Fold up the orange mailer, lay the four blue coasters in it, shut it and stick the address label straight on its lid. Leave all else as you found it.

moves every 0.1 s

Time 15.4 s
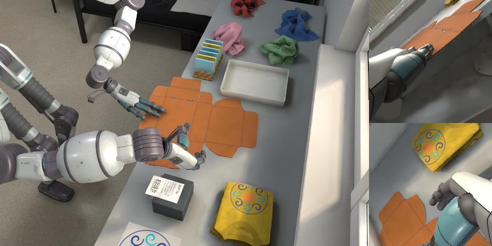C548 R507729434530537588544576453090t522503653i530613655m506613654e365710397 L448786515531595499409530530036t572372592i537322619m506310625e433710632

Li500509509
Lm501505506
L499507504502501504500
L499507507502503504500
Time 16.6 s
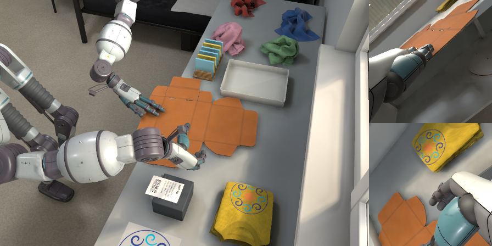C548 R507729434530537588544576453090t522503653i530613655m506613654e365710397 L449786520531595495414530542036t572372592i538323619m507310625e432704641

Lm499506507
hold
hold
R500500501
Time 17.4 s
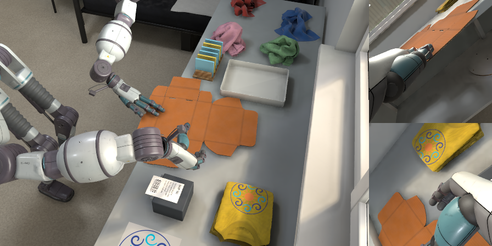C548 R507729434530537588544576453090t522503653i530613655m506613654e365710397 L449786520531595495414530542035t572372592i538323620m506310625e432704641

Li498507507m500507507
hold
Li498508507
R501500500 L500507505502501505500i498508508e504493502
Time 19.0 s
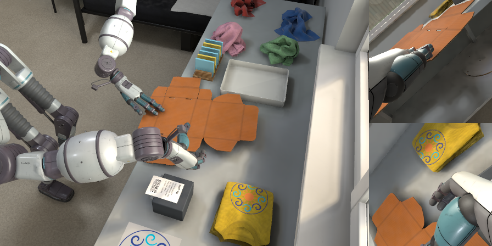C548 R507728434530537588544576453090t522503653i530613655m506613654e365710397 L449786523530595491419530551035t572372592i537324621m506310625e431699647

L498507498i500505505m500508508
L497506495i501504504
L497506494
L497506495i503503503m502507508
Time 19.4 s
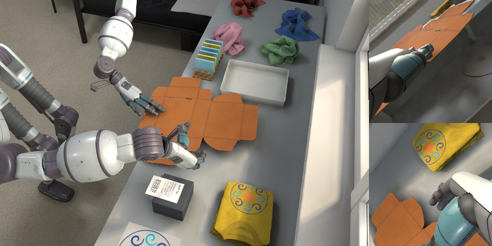C548 R507728434530537588544576453090t522503653i530613655m506613654e365710397 L449786522530595491419531550034t572372592i535325621m503311625e431700646

Lm504507508
Li505502502
Lm506507508
Li505502503
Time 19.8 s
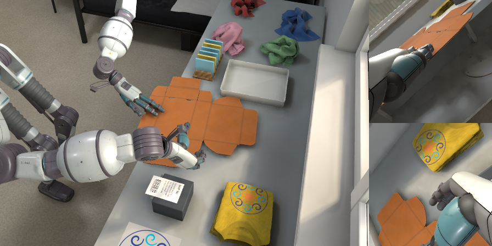C548 R507728434530537588544576453090t522503653i530613655m506613654e365710397 L449786522530595491419531549035t572372592i536323620m503310626e431701645

Li505502503m507507508
Lm507508508
Li503502502
L499506499m506508509
R502502500500500501500 L499502499e507493496
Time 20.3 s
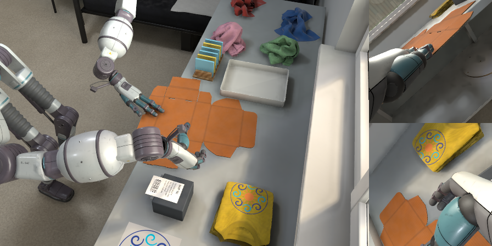C548 R507728434530537588544576453090t522503653i530613655m506613654e365710397 L449786521530595491419531549036t572372592i539322619m505310625e431701645

R506505501502500503500 L499493499i502503503m506508509e508489498
R509508502503500505500 L496486497503499504500i501504503m506507508e508492496
R510509503503501506500 L491485494502494504500i498501501m503506506
R510508503502501506500 L485489490502489502500i497498498m501502501
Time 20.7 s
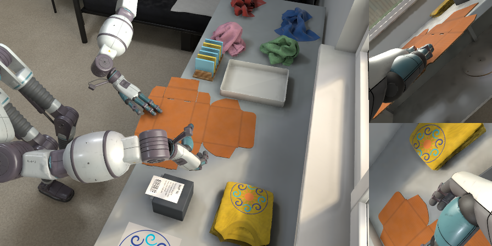C548 R510731435528536589539580455090t522503653i530613655m506613654e370709399 L447781520528596494416527547031t572372592i540326622m511317633e433700643

R509507502502501506500 L480494487501485501500m496497496
R509507503503500506500 L477499486501483501500m495493492e499534462
R509509503503500506500 L478503486501483500500e497535460
R509508503502501505500 L482508489501486499500m498496496e495530466
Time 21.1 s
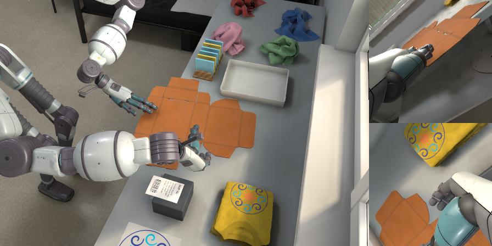C548 R514734436525534591532585459090t522503653i530613655m506613654e376708403 L438780515527596501407526526034t572372592i538323620m507312627e433712630

R509508503502501505500 L489513494501492500500
R509507502502500506500 L496513497501497500500
R509507503503500506500 L498509496
R509508503503501506500 L498505494
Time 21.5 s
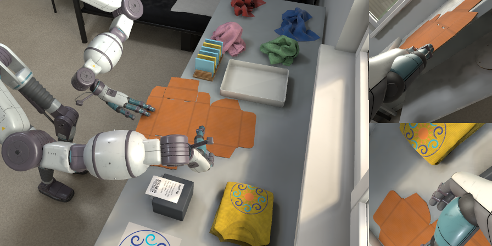C548 R518736437523533592525589462090t522503653i530613655m506613654e383705407 L435785513527596503405526520036t572372592i537323619m506310625e431718624

R509510503502501506500 L497504492500500500500
R510507502502501505500 L497504493
R509508503502501505500 L498504494m501502502
R509508503503501506500 L498506495m502502502
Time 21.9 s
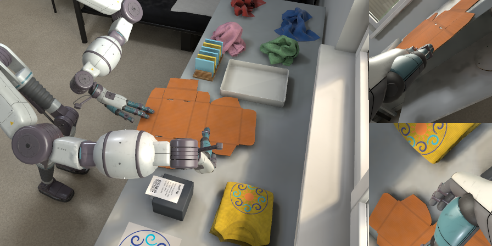C548 R521740438521531593517592466090t522503653i530613655m506613654e390703412 L434786511528596503406527519036t572372592i537322619m505309624e430720621

R509507503503500506500 L499508497
R507507502502500505500 L500509499i501501501m502503503e501499498
hold
R501501500 L500502500m502503504
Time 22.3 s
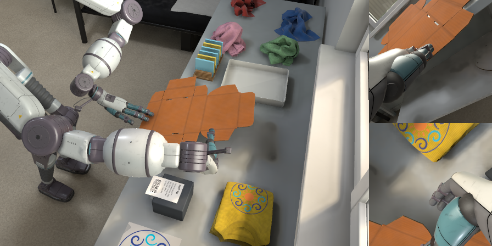C548 R524743439520529594511594469090t522503653i530613655m506613654e396699416 L434788510528596503406527519035t572372592i538323620m506310625e430721620

Lm502503503
Li500499499
hold
Lm501503504
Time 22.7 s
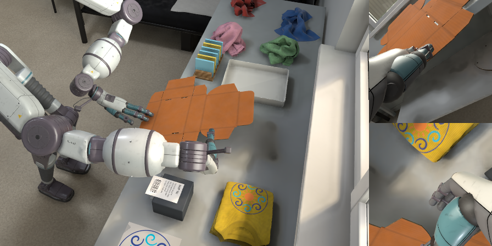C548 R524742439520529594511594469090t522503653i530613655m506613654e396699416 L434788510528596503406527519035t572372592i538323619m507311625e430721620

Lm501504505
Lm501503504
Lm500502503
Lm500501502
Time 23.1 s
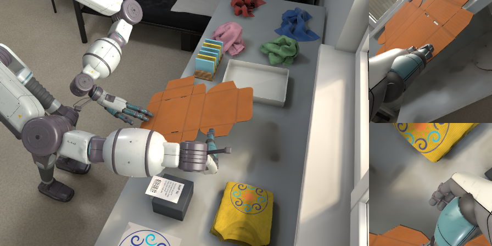C548 R524742439520529594511594468090t522503653i530613655m506613654e396699416 L434789510528596503406527519035t572372592i538322619m507311627e430721620

R501502502
R502509513500499500500 Lm500501501
R503516524500498500500 Lm500503503
R504518532500498499500
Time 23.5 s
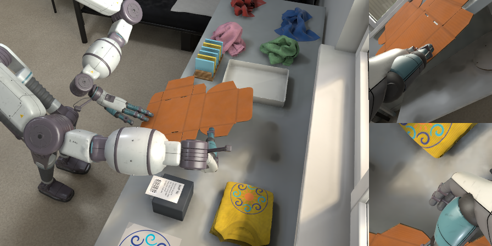C548 R525746444518529594511594469090t522503653i530613655m506613654e397701419 L434789510528596503406527519035t572372592i538322619m507311627e430721620

R504515535500498498500 Lm500501500
R503510537501498497500e498513509
R503504539501499496500e496514508
R502503540501499495500e495515509
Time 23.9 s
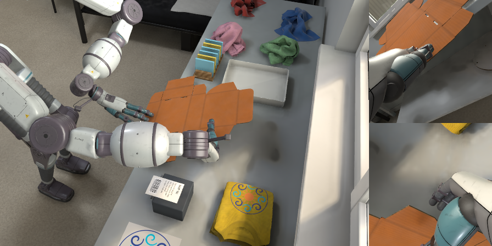C548 R526750460517528595516594470090t522503653i530613655m506613654e397706423 L434789510528596503406527520035t572372592i538322619m507311626e430721620

R503501538501499495500 L501499500
R502502523501499497500 L501493500m500502502
L502486501500501501500m500502503
L507482501500504501500m499502502
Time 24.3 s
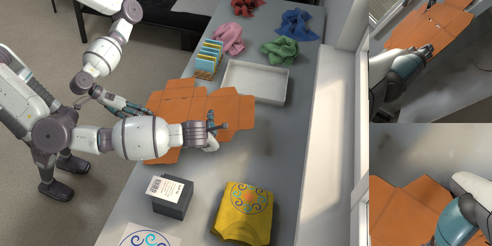C548 R527751470517526595521593471090t522503653i530613655m506613654e396710426 L434785510528596503406527520035t572372592i538322619m507312627e431720621

L515481502500508501500m499498499e512477515
L526481505500513501500m500498498e516465525
L537484506500517500500m500498498e516458532
R500500501 L545491503500518500500e513459530
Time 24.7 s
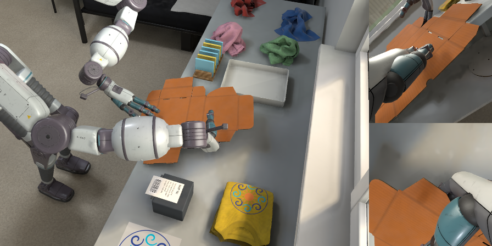C548 R527751470517526595521593471090t522503653i530613655m506613654e396710426 L444778511528596499411526536035t573372592i538322619m506311626e437707630

L550499499500516501500e511463523
L550506496500514502500e509471514
L543511496500511502500e507480508
L526515498500507502500e504491502
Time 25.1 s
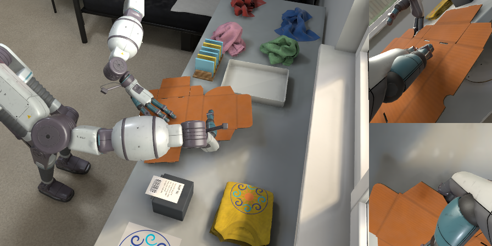C548 R527750470517526595521593471090t522503653i530613655m506613654e396710426 L464780510525597495420524554036t573372592i538322619m506310626e441695636

L510517500500503503500e502499498
L501519501501500503500
L499518501502500504500
Rm500498500 L499514501i500503503m501504505
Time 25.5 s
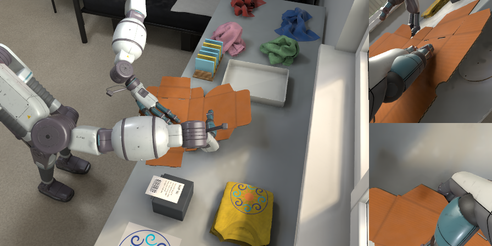C548 R527750470517526595521593471091t522503653i530614655m506616654e396710426 L466785510524597494421523556040t573372592i537319614m505306620e441696635

Rm500497500
Ri500499500
Rm500496500 Li501504506m502507508
Lm502508509
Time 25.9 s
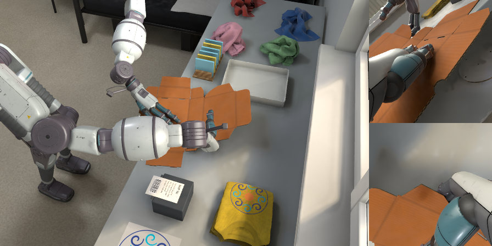C548 R527750470517526595521593471091t522503653i530613655m506615655e396710426 L466785510525597493421525556040t573372592i537318614m505306620e440697636

R499500501500499498500m500496500 Li501506508m503509510
R492499507498495492500m500495500 Li501509511m503508510
R485499513497491486500 Li501510511
R481499517497489483500m500495500 Li500510511m503509510
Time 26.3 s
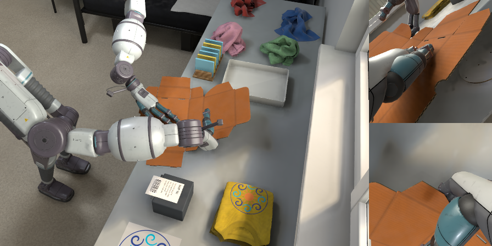C548 R524750472514527595533590470090t522503653i530614654m506614654e391714424 L466785509525596492421525556039t573372592i538320616m506307621e440697636

R480499516497489482500 L499509501m503510512
R478500513497491482500 Li500509510m503511512
R476501509497492482500 Li501509510
R474502506497493481500e464519487 Lm503511512
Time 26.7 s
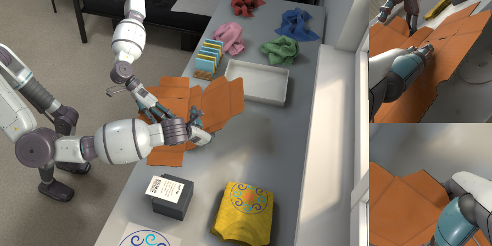C548 R514749477508530595559576471090t522503653i530614654m506612655e379722420 L466785509526596491421526555037t573372592i538322618m506309624e440697636

R474502504497493480500 Li500509510
R473503503496492479500i500498500m499498500 Lm503511512
R474504502495491477500
R475505501494491476500m499499500 Li500509509
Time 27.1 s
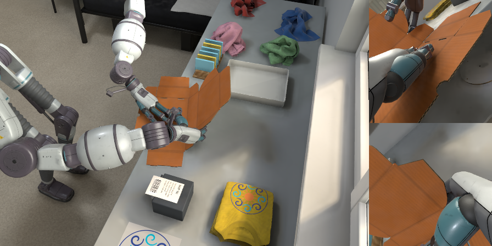C548 R504750478507534594582552475089t522503653i530613654m506612655e364730416 L466784509526596491421527555036t573372592i538322619m506310625e440697636

R476505501494491476500 Li500509509
R476506501494490476500 Lm504511511
R477507501493489477500 Li500509509m504511511
R477508500492489478500i500499501
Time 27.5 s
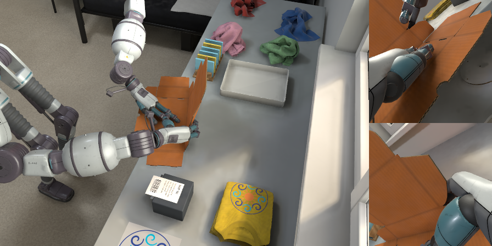C548 R494752478508541591597518484090t522503653i530613654m505613655e351736416 L467784509526596491421527555035t573372592i538323619m506310626e440697636

R476508500492490480500m500499500
R474508501493491485500 L498512502
R474509501494493490500m501498500
R476512501495495493500 Lm504511511
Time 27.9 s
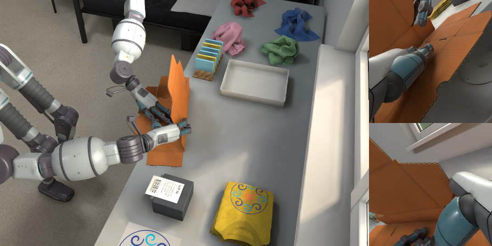C548 R484755478508549587600493495091t522503653i530612655m505616654e341739415 L467784509526596491421527555035t573372592i538323620m506310626e440697636

R478515501496495494500i500500499
R480519501497496496500m500494500e482504498
R483519501499497497500i500501500e485504500 Li500508509
R489513501i500501500m500493500
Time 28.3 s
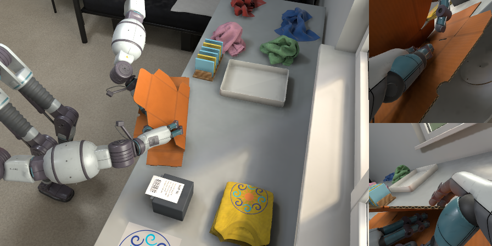C548 R476760478508553585599485500093t522503653i530612654m507620654e334741415 L467784509526596491421527555035t573372592i538323620m506310626e440697636

Rt500501500i500498500m499496500
Rt500505500i500495500
R499507502t500510501i500492501m498492501
Rt500512500i500491500m498490501 Li500508508
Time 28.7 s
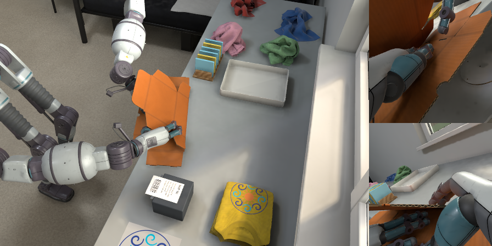C548 R475761478509553585599483500090t522507654i530610655m508623653e333741416 L466784509526596491421527555035t573372592i538323620m506310626e440697636

Rt500496500i500503500m498489501 L499512502506500507500
Ri500505499m497488501 Li499508508
Rt500489499i500506500m497486501 Li499508508
Rt500495499i500502500m497484501
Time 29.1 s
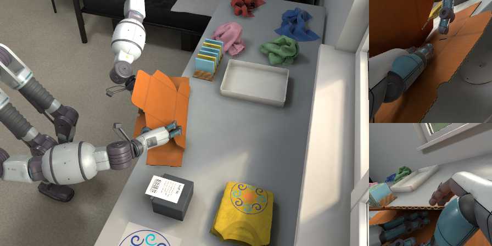C548 R475761478509552585599483500094t522504654i530614654m508622654e333741416 L466784509526596492421526555035t573372592i538323620m506310626e440697636

Rt500499500m497483501
Rm497481501
Ri500499500m497480501
Rm497479500
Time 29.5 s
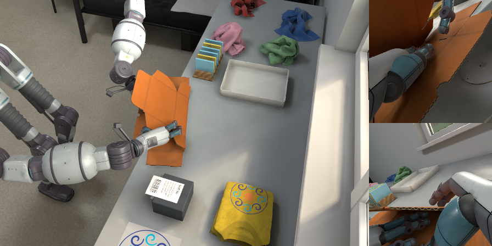C548 R475761478509552585598482500094t521503653i530614655m507620654e333741416 L467784509526596492421526555035t573372592i538323619m506310626e440697636

Rm497478500
Rm497477499
Rm497477499
Rm497476499 Li498507508
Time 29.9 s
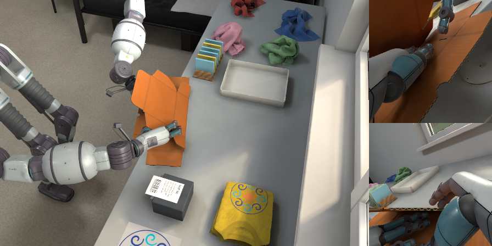C548 R476761478509552585598482500093t521503653i530614655m506619655e333742416 L466784509526596492421527555035t573372592i538323620m506310626e440697636

Rm498475499
Rm498475498
Rm498474498
hold
Rm499474497
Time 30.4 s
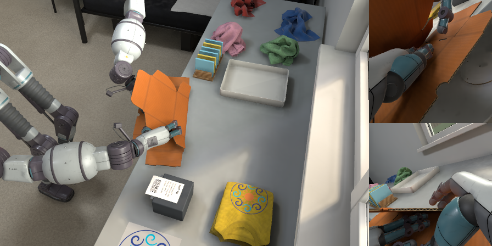C548 R476760478510552585598482500092t521503653i530614655m505617655e333742416 L466784509527596491421527555035t573372592i538323620m506310626e440697636

Rm499473497
Rt500500499
Rm499473496
Li498507507
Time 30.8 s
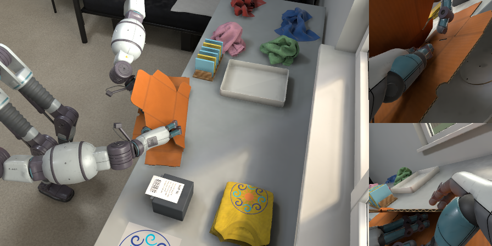C548 R476760478510552585598482500091t521503653i530614655m506615654e333742416 L466784509527596491421527556035t573372592i538323620m507311626e440697636

Rm499473496
Rm499473496 Lm503510511
hold
Rt500500501
Rm499473496 Lm503510510
Li498506506m503509509
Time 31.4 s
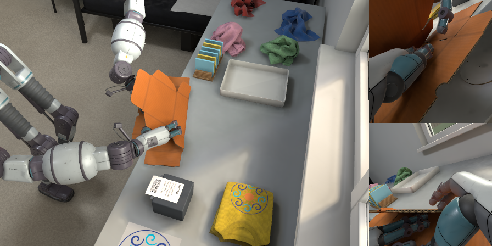C548 R476760478510552585598482500092t521502653i530614655m506614654e333742416 L466784509527596491421527556035t573372592i538323620m507311626e440697636

hold
Rt500501500m499472496 Lm503509510
hold
Lm503510510
R498506501500500506500 Li498506507m503508508
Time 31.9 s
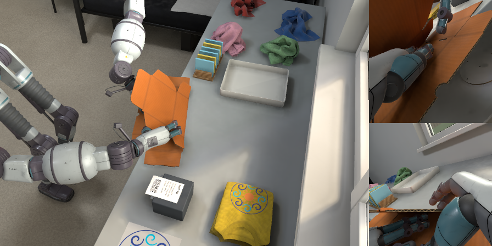C548 R476760478510552585598482500090t521503653i530614655m506613654e333742416 L466784509527596491421527556035t573372592i538323620m507310626e440697636

R508495499501502509500
R520487497502503511500 Lm502509509
R531490495499502508500 Lm502510510
R537500495495500502500m500491498
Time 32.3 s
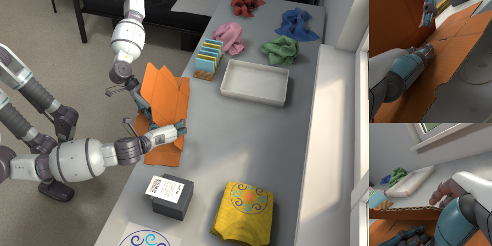C548 R485756477508553585599490497078t521503653i530614655m505589651e341739414 L466784509527596491422527556035t573372592i537323620m506311626e440697636

R538513497493495495500m500497500
R532522500493492490500m500502501
R520524501496494492500m501516503
R509520500498498497500m501521503 Li498505506
